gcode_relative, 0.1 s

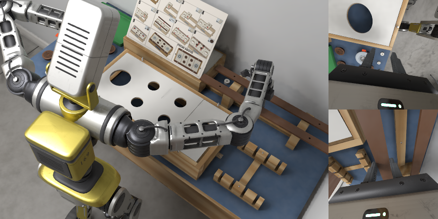R 502 -494 1003, -3 -18 -98, 98 -18 1, 35. L 322 167 1062, -1 0 -100, -98 17 1, 45. Base. Camera -471 -530 2208, 53 24 -81, 46 -89 3

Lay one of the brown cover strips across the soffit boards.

T1 G91 G1 X-18.0 Y15.0 Z0.6 A0.0 B0.0 C0.0 S25.2
